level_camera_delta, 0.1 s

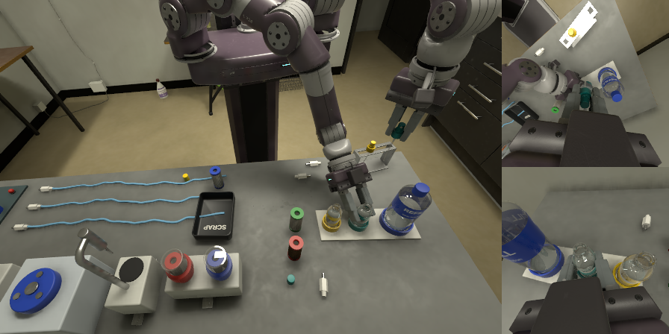R 243 541 297, 27 55 -79, -94 -2 -33, 34. L 298 352 391, 0 100 0, 73 0 -68, 21. Base. Camera 596, -5 75 66, 100 7 0

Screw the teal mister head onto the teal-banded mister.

R500500500500500500466 L468513449499465501480 B500500500
